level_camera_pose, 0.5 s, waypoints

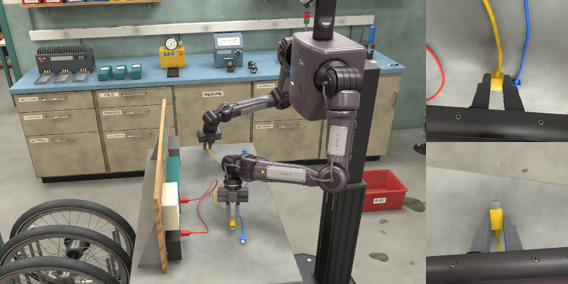R -57 938 1748, -13 91 40, 95 0 31, 17. L 44 932 1157, -3 91 -42, 100 0 -6, 17. Base. Camera 974, -1 46 89, 100 3 0
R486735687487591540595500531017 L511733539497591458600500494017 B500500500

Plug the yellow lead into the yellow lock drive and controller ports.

R482730679474591533579500562000 L512729561482591462591500458000
